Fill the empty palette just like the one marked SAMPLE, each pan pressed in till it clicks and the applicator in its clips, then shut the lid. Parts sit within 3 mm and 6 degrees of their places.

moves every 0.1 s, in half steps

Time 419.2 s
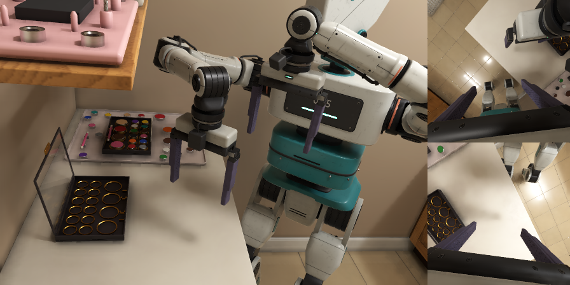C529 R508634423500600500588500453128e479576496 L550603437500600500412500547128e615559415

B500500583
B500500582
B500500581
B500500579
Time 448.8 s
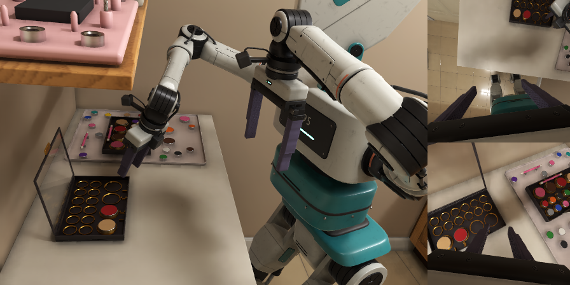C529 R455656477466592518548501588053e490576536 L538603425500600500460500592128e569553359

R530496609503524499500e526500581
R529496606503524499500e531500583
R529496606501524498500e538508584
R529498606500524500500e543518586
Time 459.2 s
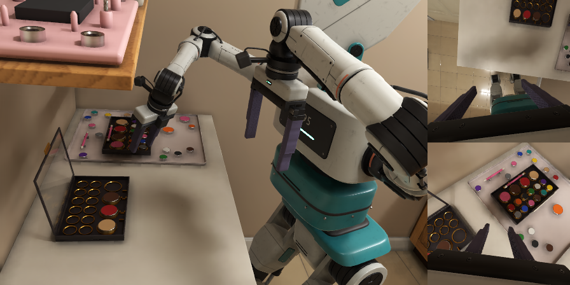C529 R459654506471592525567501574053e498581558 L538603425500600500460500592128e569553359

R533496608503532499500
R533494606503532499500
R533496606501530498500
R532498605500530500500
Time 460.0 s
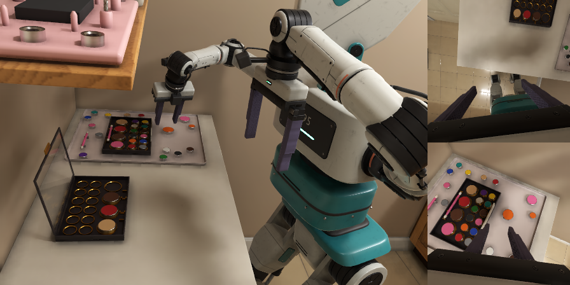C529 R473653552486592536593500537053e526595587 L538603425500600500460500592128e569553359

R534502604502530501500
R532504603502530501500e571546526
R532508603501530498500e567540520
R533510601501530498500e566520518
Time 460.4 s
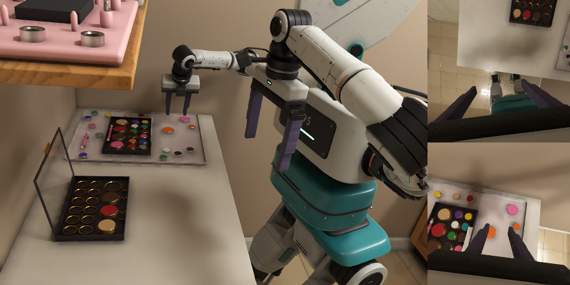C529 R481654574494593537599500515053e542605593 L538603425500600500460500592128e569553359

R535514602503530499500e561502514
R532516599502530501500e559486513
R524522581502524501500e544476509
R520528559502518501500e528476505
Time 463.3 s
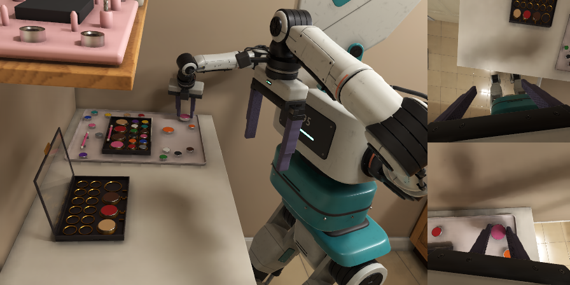C529 R488666596502592539600501493042e557600596 L538603425500600500460500592128e569554359

R484448459501494498500
R475450434501490498500
R467460414500486500500
R465472402500484500500
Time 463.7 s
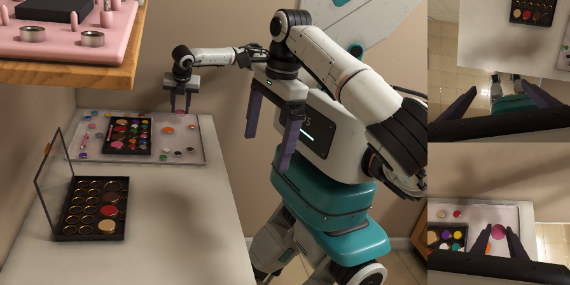C529 R482656580499592539600500501042e548599595 L538603425500600500460500592128e569554359

R464478400500484500500
R463482399500484500500
R463486397498484499500
R463488397498484499500
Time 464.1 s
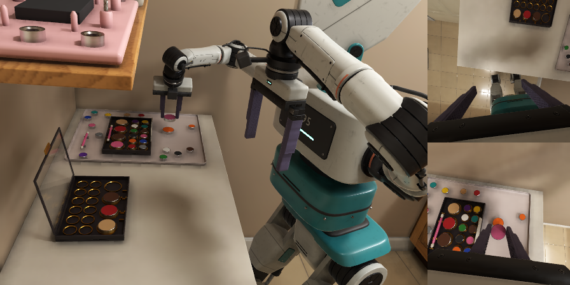C529 R474652558495592539599500514042e530597589 L538603425500600500460500592128e569554359

R463490399500484500500e418482451
R463494397500484500500e421478445
R461496397500482500500e425480440
R461496397497482501500
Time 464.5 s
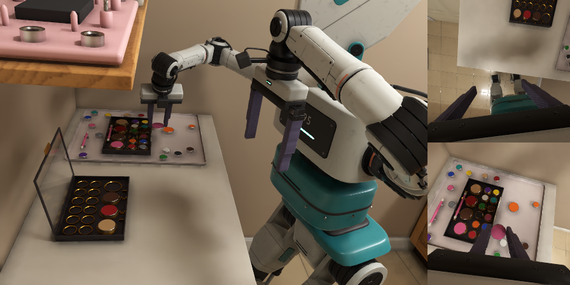C529 R466651535490592538597499526042e511593577 L538603425500600500460500592128e569553359

R463496397497482501500
R463500397500484500500
R463504397500484500500
R463506397497482501500e453486419
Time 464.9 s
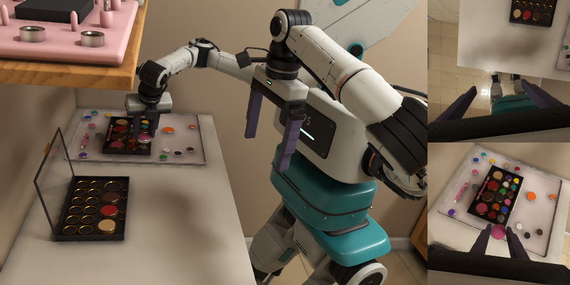C529 R457651513486592537593499538042e497591560 L538603425500600500460500592128e569553359

R463506397497482501500e460478417
R461506397499482502500e464478411
R461512397499482502500
R463518399499484502500
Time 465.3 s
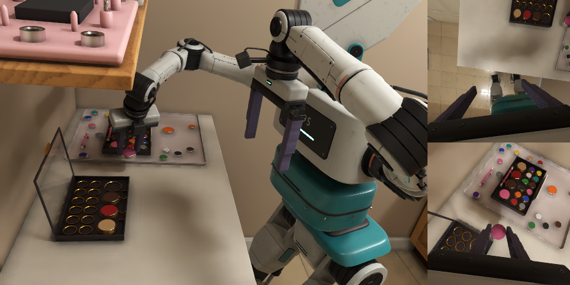C529 R449653490481592535587499549042e489587540 L538603425500600500460500592128e569554359

R464524400497484501500
R468532412497484501500
R475540434499488502500
R485540462499492502500
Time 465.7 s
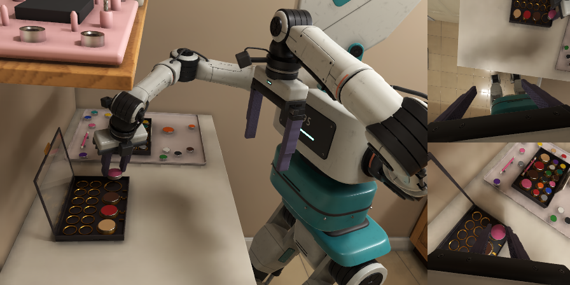C529 R443660473478592532582499557042e486590522 L538603425500600500460500592128e569554359

R493534484
R499524497
hold
hold
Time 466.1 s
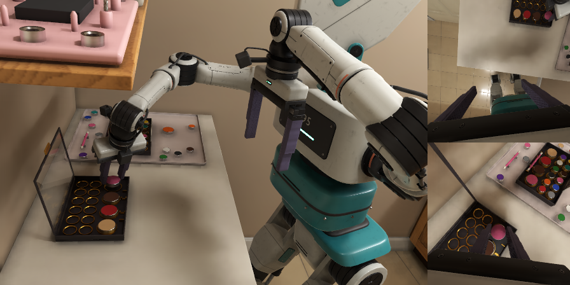C529 R443664472477592532581500558042e485593520 L538603425500600500460500592128e569554359

hold
R499508502
R499516502
R499518502
R500514500
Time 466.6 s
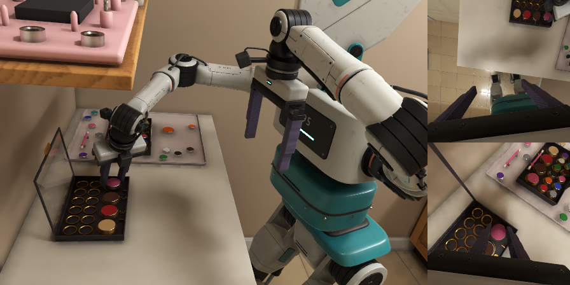C529 R442667473478592532581500558042e485594520 L538603425500600500460500592128e569554359

R500516500
R500518500
R500514500
hold
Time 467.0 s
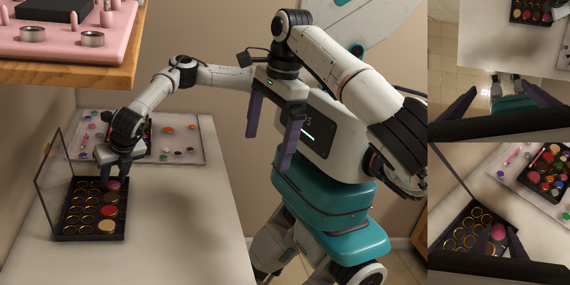C529 R443669472477592532581500558042e485595520 L538603425500600500460500592128e569554359

R500508500
R500504500
R500502500
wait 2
R498502499500500500514
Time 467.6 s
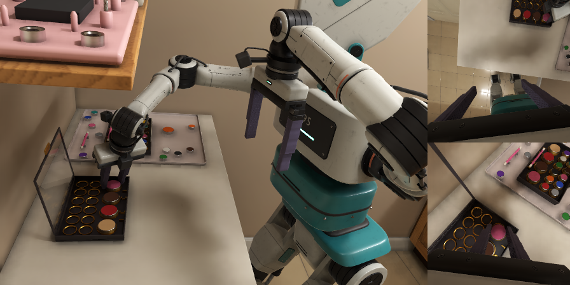C529 R443669472477592532581500558042e485595520 L538603425500600500460500592128e569554359

R498502499500500500505
hold
hold
hold
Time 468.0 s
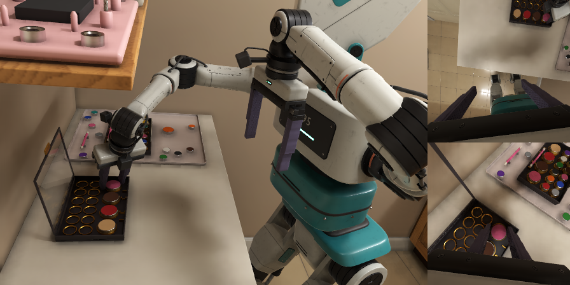C529 R442669472477592532581500558047e485595520 L538603425500600500460500592128e569554359

hold
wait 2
R502480501500500500489
R498462506
R478452523501504503500
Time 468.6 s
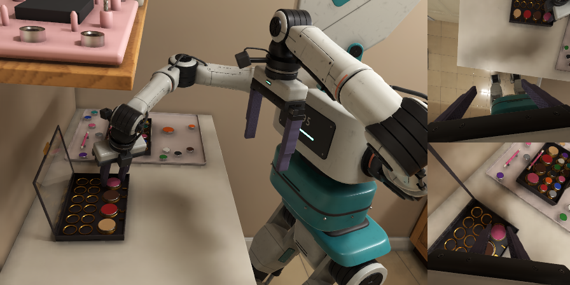C529 R442665473478592532581500558042e485594520 L538603425500600500460500592128e569554359

R457458548503510503500
R444472566504512501500
R433486577505512504500
R429492582505512504500
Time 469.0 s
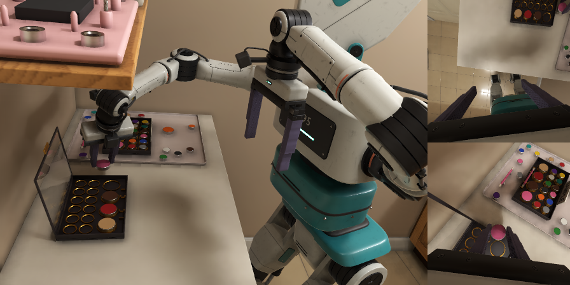C529 R431659486479591536586500551042e486591525 L538603425500600500460500592128e569554359

R431492582505514504500
R431492582507514505500
R432496579507512505500
R445508562505510504500
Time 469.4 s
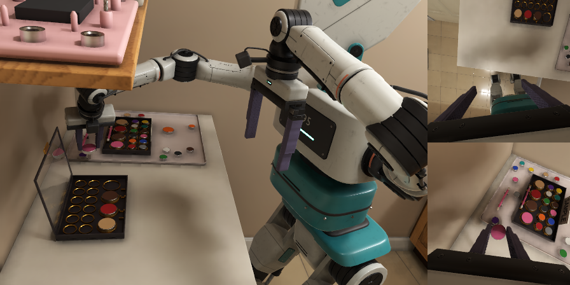C529 R416657504481589542591500542042e486592525 L538603425500600500460500592128e569554359

R458518546505508504500
R478524523
R493524506
R498516499
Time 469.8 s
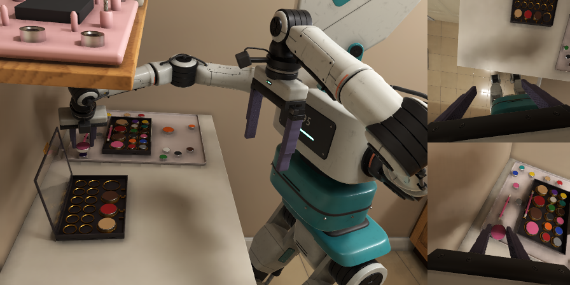C529 R411662510481588544592500539042e485595522 L538603425500600500460500592128e569554359

R501506498
hold
hold
R507480492498498499500
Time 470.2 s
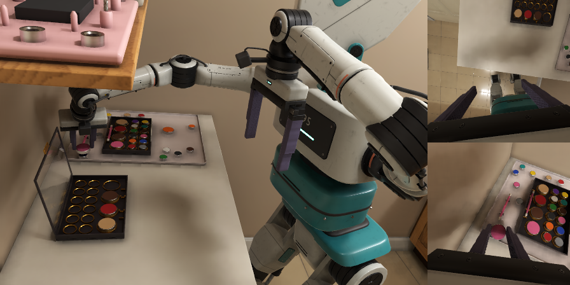C529 R411663510481588544592500539042e485595522 L538603425500600500460500592128e569554359

R516464481498496499500
R537466456497494497500e504474512
R555478436497490497500e502478512
R563488428497488497500e503484510
